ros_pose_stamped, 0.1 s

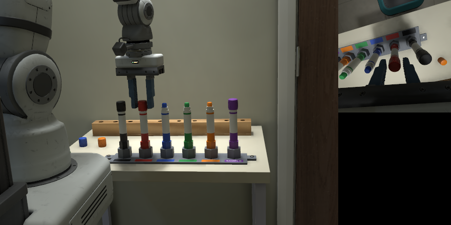R 393 -135 146, 0 0 -100, 18 98 0, 32. Base. Camera -590 -374 353, 96 17 -23, 16 -99 -5
pose: {position: {x: 0.3935, y: -0.1350, z: 0.1464}, orientation: {x: -0.091, y: -0.996, z: 0.002, w: 0.001}}
gripper: {position: 0.0323}
base: {forward: 0.0000, left: 0.0000, turn_left: 0.000}

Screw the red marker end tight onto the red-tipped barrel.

pose: {position: {x: 0.3934, y: -0.1350, z: 0.1463}, orientation: {x: -0.061, y: -0.998, z: 0.002, w: 0.001}}
